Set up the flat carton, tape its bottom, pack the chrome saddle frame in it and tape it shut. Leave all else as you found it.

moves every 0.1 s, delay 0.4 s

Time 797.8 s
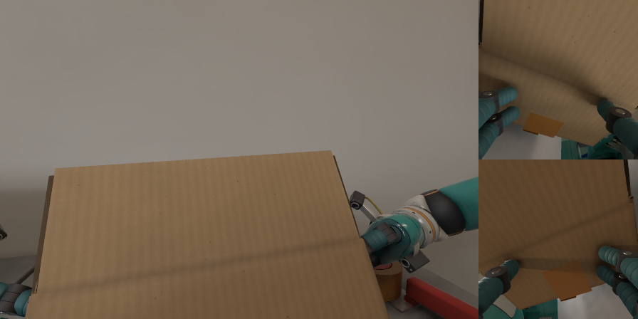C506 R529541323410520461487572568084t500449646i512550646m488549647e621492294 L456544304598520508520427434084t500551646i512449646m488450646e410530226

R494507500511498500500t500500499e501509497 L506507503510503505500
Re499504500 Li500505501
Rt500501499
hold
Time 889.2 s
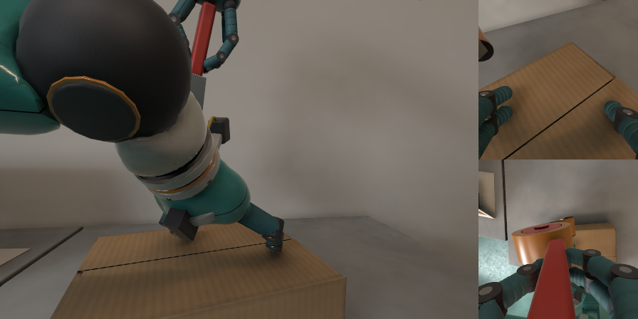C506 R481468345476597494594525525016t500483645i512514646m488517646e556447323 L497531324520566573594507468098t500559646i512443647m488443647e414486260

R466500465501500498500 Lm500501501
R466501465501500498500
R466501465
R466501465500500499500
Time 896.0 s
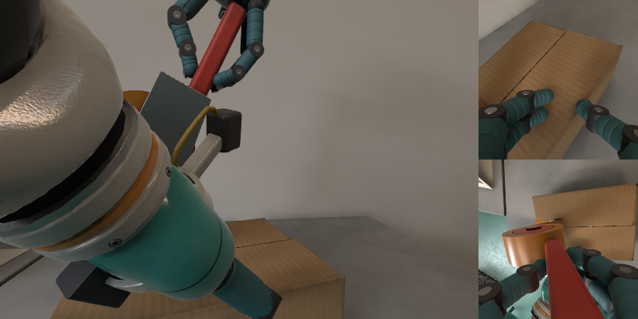C506 R492480321468594489591534526015t500483644i512515647m488516647e580447320 L497531302528567569579526444026t500528646i512487645m488482647e407480257

R535503513500500500500
R535503513499500500500
R535503513499500500500
R534503514499500500500
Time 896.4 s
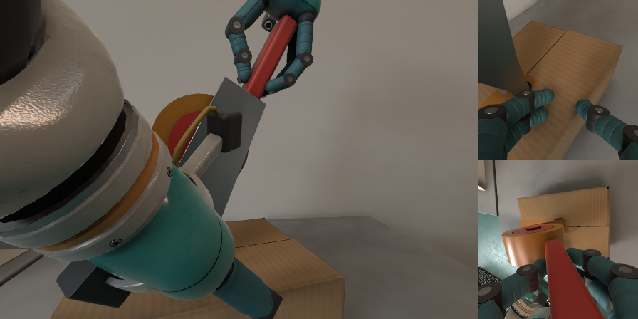C506 R507481326465593488589537525015t500483644i512515647m488516647e594449315 L497531302527567569579526444026t500527645i512488645m488482647e407480257

R534503513499500500500
R534503513500500500500
R534503513499500501500t500530485m500472485
R532503512498500503500
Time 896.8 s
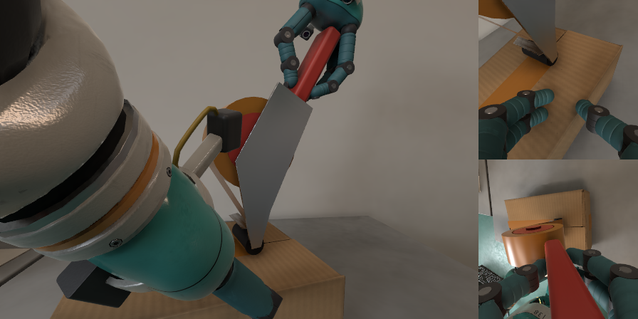C506 R522481332462592487588540525015t500483644i512515647m488516647e606450307 L497531302527567569579526444026t500527645i512488645m488482647e407480257

R527504511497500506500
R523503509496500509500
R522502509496500510500
R521501508496500512500t500533482i500479491m500476488
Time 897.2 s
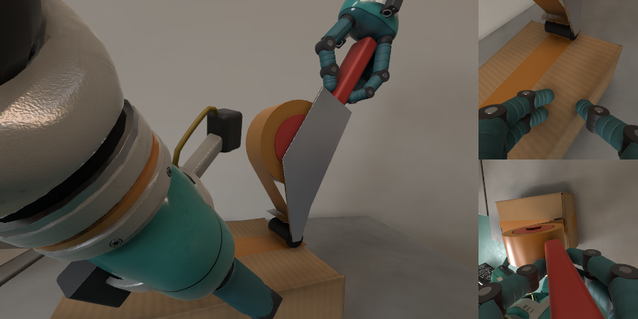C506 R535482336459590486587543524015t500483644i512515647m488516647e614450299 L497531302527567569579526444026t500527645i512488645m488482647e407480257

R518508507496500513500
R514513505496500513500
R512517505495500513500
R512518505495500513500
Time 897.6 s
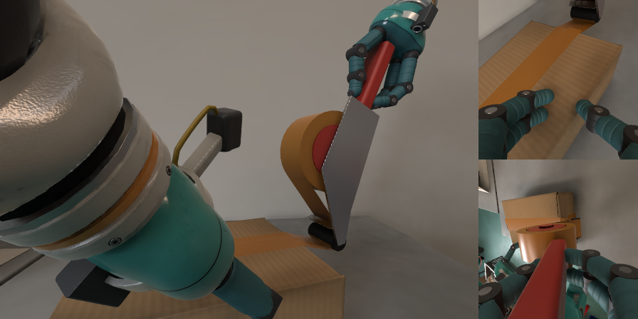C506 R547484340447583481580556522015t500481646i512513645m488514645e620450292 L497531302527567569579526444026t500527645i512488645m488482647e407480257

R512518505495501513500
R512517504495501513500
R509517504495500513500
R506517503495500514500
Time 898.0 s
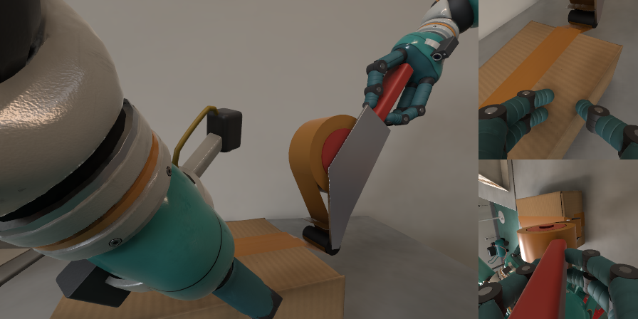C506 R553489342435572477570569518015t500481646i512513645m488514645e622449288 L497531302527567569579526444026t500527645i512488645m488482647e407480257

R503517501494500515500
R500515500494500515500
R498509500496500511500
hold
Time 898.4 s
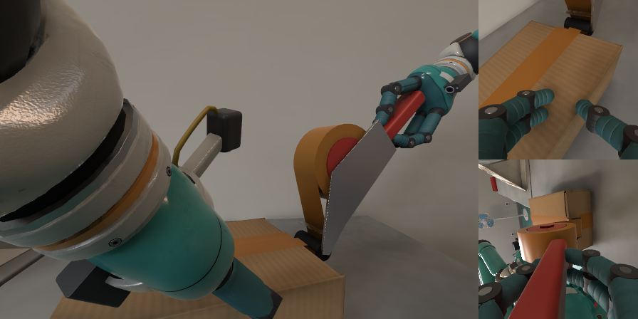C506 R558496344422557473556582513015t500481646i512513645m488514645e622451289 L497531302527567569579526444026t500527645i512488645m488482647e407480257

Ri500476490m500473488
hold
R494500498
R494506498
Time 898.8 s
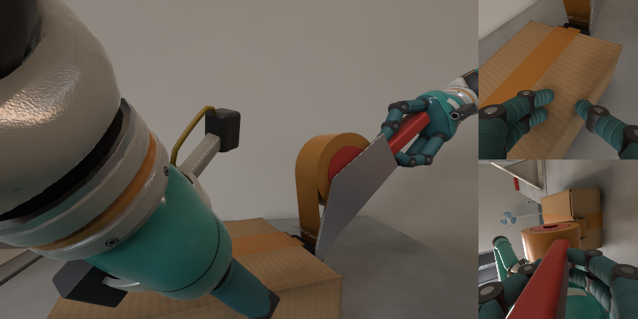C506 R559503345414542470541591508016t500483646i512515646m488516645e621454292 L497531302527567569579526444025t500527645i512488645m488481647e407480257

R493514498499500503500
R493518497
R492516497498499502500
R488503496500499499500
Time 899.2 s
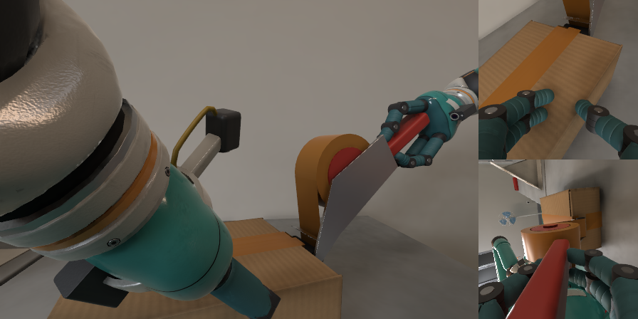C506 R559503345414543471542590508016t500483646i512515646m488516645e621454292 L497531302527567569579526444025t500527645i512488645m488481647e407480257

R483491495502499495500
R481485494502500493500
R482485494502500493500
R483487495502500494500
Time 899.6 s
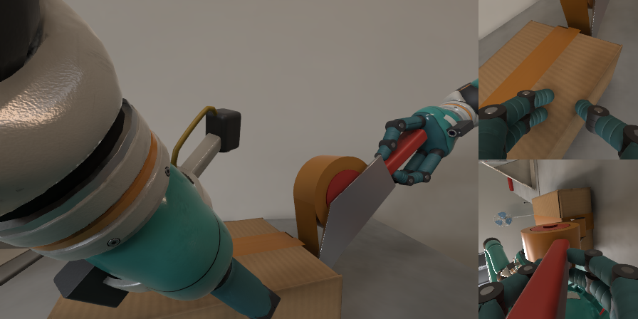C506 R559510345415544471544589509016t500483646i512515646m488516645e621455294 L497531302527567569579526444025t500527645i512488645m488481647e407480257

R484488495501500496500
R485489496501500496500
R485489496501500496500
R485489496501500496500
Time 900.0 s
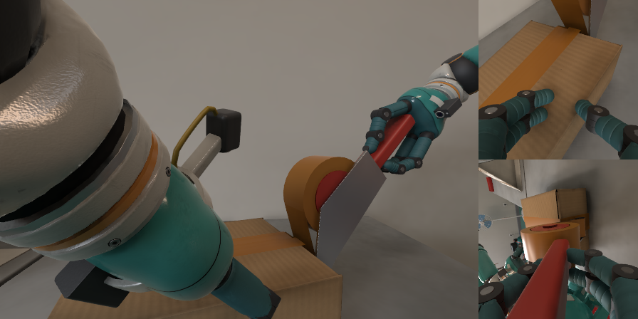C506 R552505342424559474558581514016t500483646i512515646m488516645e622452290 L497531302527567569579526444025t500527645i512488645m488481647e407480257

R486490496501500496500
R489493497
R494496499499500501500
R496498499499500503500
